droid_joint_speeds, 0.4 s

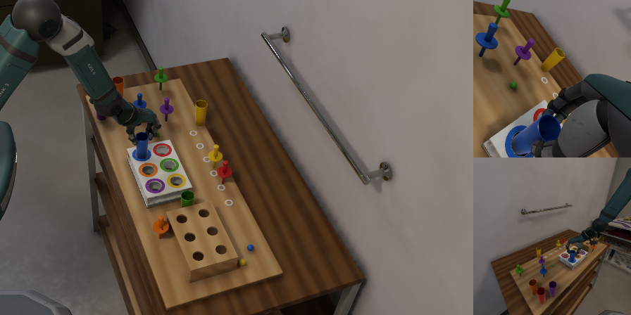R joints -36 36 123 -16 0, 459 309 934, 0 0 -100, 81 59 0, 30, tips 15 24 124, 24 70 125, 6 70 125. Torso joints 724. Base. Camera 488 -1052 2302, 13 68 -72, 99 -7 10

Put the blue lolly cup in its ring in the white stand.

[0.00, 0.21, -0.06, -0.15, 0.00, 0.84, 0.000, 0.000, 0.000, 0.000, 0.000, 0.000, 0.000, 0.000, 0.000, 0.000, 0.000, 0.000, 0.000]
